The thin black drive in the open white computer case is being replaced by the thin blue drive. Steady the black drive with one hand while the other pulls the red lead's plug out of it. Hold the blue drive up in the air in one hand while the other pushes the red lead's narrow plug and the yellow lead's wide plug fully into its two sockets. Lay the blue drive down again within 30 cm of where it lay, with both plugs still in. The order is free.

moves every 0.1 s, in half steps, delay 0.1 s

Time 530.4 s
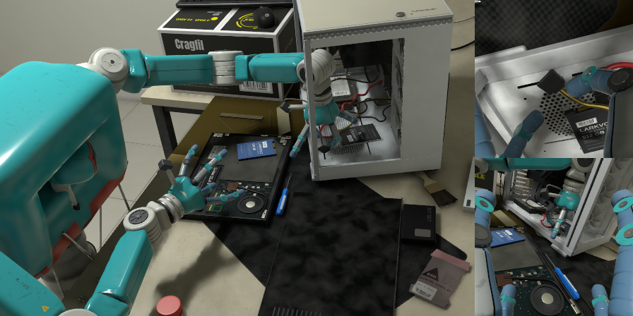C536 R466700504569495572565548441126t500427623i572500623m500572623r428500623e409700397 L530723552504600503449500586034t500524611i597500608m500477611r404500608e472685594

hold
L500506500500498498500
L500516500
L498520502500496500500
L500518502
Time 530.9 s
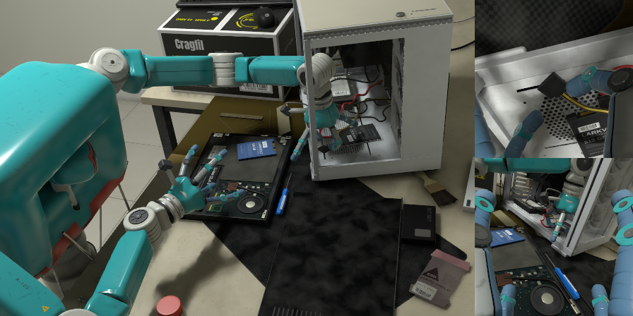C536 R466700504569495572565548441126t500427623i572500623m500572623r428500623e409700397 L530726552505600503448500586034t500524611i597500608m500477611r404500608e472686594

L500512500500498500500
hold
hold
hold
hold
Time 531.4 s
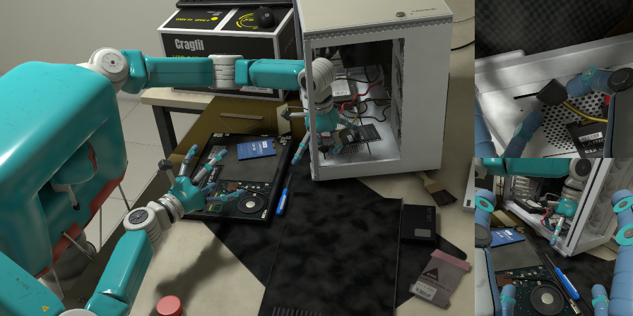C536 R466700504569495572565548441126t500427623i572500623m500572623r428500623e409700397 L530728552504600503447500585034t500524611i597500608m500477611r404500608e471687593

L498498502
L500502502
L500506500
L498508500
L498508502
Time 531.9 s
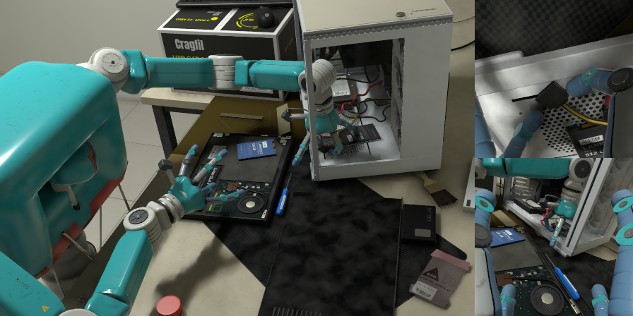C536 R466700504569495572565548441126t500427623i572500623m500572623r428500623e409700397 L530730552504600503447500585034t500524611i597500608m500477611r404500608e471688593

L500508500
L498496500
Lm500499501
hold
hold
hold
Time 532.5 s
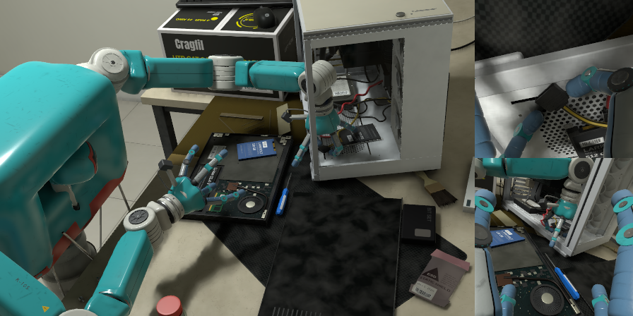C536 R466700504569495572565548441126t500427623i572500623m500572623r428500623e409700397 L530730552504600503447500585034t500524611i597500608m500476611r404500608e471688593

hold
Lt500495500m500505500
L500500500
Lt500495500m500505500
L498502500t500497500m500505500
Lt500497500m500505500
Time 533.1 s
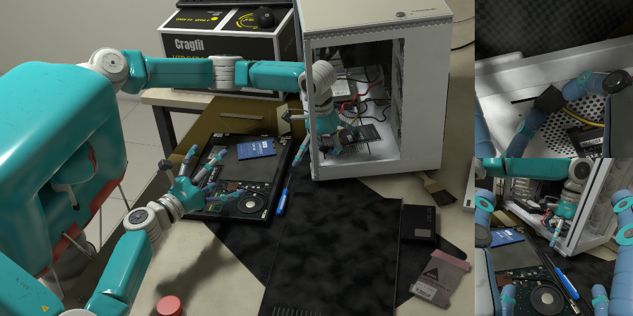C536 R466700504569495572565548441126t500427623i572500623m500572623r428500623e409700397 L530730552505600503447500585024t500519611i597500608m500481611r404500608e471688593

Lt500497500
Lt500500499i499500501m500503498r501500501
Lt500496497i496500503m500508495r504500504
Lt500493494i495500504m500513491r505500504
Lt500492495i495500504r505500504
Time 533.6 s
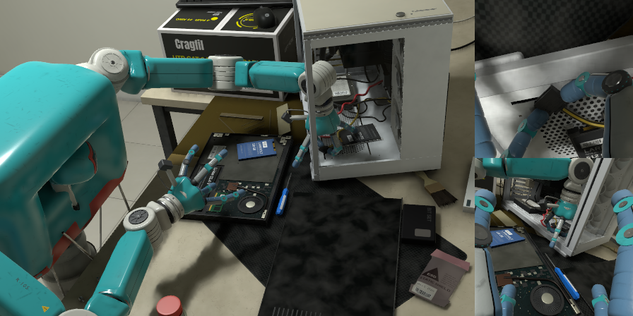C536 R466700504569495572565548441126t500427623i572500623m500572623r428500623e409700397 L530730552505600503447500585020t500517610i595500610m500484610r405500610e471688593

Lt500491495i495500504m500513492r505500504
Li495500504r505500504
Li495500504
L498502502i494500504r505500504
hold
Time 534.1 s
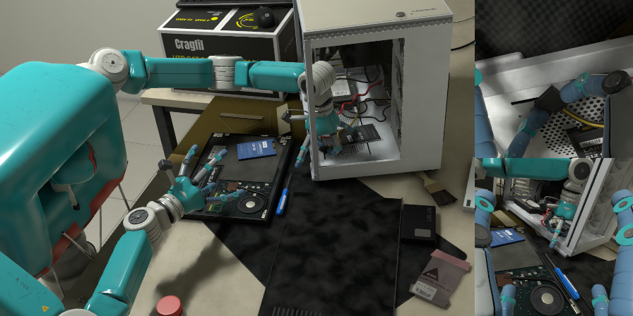C536 R466700504569495572565548441126t500427623i572500623m500572623r428500623e409700397 L530730552505600503447500585020t500517610i587500616m500484610r406500611e471688593

Li494500504r505500504
Li494500503
L498500500
hold
Li496500502m500514491r505500504
hold
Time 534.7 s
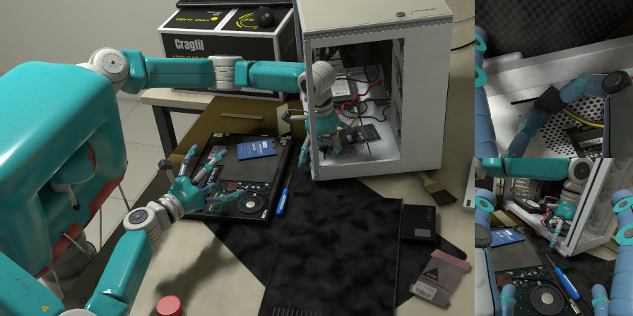C536 R466700504569495572565548441126t500427623i572500623m500572623r428500623e409700397 L530730552505600503447500585020t500517610i579500620m500484610r407500611e471688593

hold
L498494500498500498500
L498486500498502496500
L498478502500502494500i499500500r505500504
L498476502500502494500r506500504
L498478502498502494500
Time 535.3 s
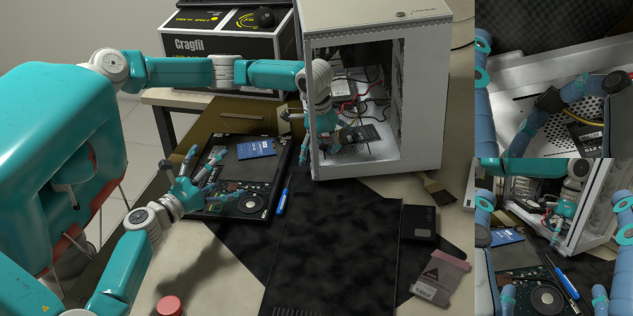C536 R466700504569495572565548441126t500427623i572500623m500572623r428500623e409700397 L530728552508600503448502585020t500517610i576500622m500484610r411500614e471688595

L498480500498502494500
L498484500500502496500r504500503
L500486500500502496500r505500503
Lr503500502
Lr500500499
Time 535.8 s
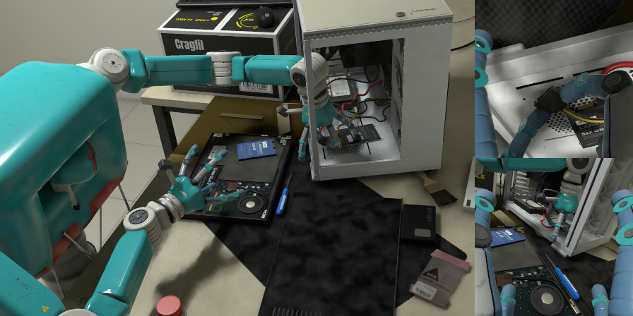C536 R466700504569495572565548441126t500427623i572500623m500572623r428500623e409700397 L530724552513599503450504586020t500517610i575500622m500484610r417500619e470686597

Lr500500499
hold
L498496504r504500502
L497496516502504496500r506500503
L496496532502510492500
